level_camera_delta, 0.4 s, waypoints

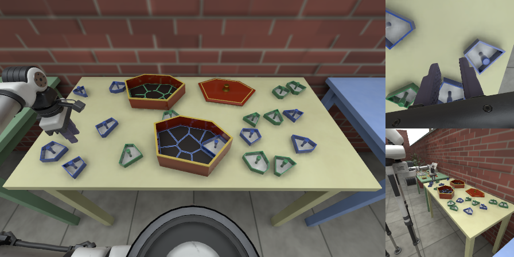R -411 474 369, 1 100 0, 27 0 -96, 28. Base. Head 0 50. Camera 582, 0 76 65, 100 0 0

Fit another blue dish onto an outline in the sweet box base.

R400515500500468501500 B500500500 E495500
